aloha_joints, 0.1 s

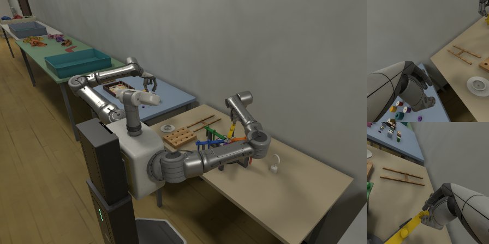R joints 85 43 -64 91 84 -63 13, 730 -23 148, 2 -2 -100, 60 80 0, 12, tips 16 35 135, 25 64 135, 7 63 135, -11 43 68. L joints 103 121 -86 125 98 -64 25, 472 522 247, 0 0 -100, -100 4 0, 28, tips 15 -28 134, 26 -73 136, 7 -73 135, -11 -43 71. Torso joints 563. Base. Camera -362 -841 952, 54 66 -52, 77 -64 -1
[1.793, 2.115, -1.498, 2.186, 1.714, -1.119, 0.442, 0.27, 0.015, -0.028, 0.134, 0.026, -0.073, 0.136, 0.007, -0.073, 0.135, -0.011, -0.043, 0.071, 1.480, 0.750, -1.110, 1.589, 1.459, -1.096, 0.235, 0.11, 0.016, 0.035, 0.135, 0.025, 0.064, 0.135, 0.007, 0.063, 0.135, -0.011, 0.043, 0.068, 0.563, 0.000, 0.000, 0.000]

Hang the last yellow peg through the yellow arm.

[1.792, 2.116, -1.498, 2.187, 1.714, -1.119, 0.442, 0.28, 0.015, -0.029, 0.134, 0.026, -0.073, 0.136, 0.007, -0.072, 0.135, -0.011, -0.043, 0.071, 1.459, 0.745, -1.118, 1.595, 1.437, -1.079, 0.240, 0.08, 0.016, 0.037, 0.135, 0.025, 0.062, 0.135, 0.006, 0.062, 0.134, -0.011, 0.043, 0.069, 0.563, 0.000, 0.000, 0.000]
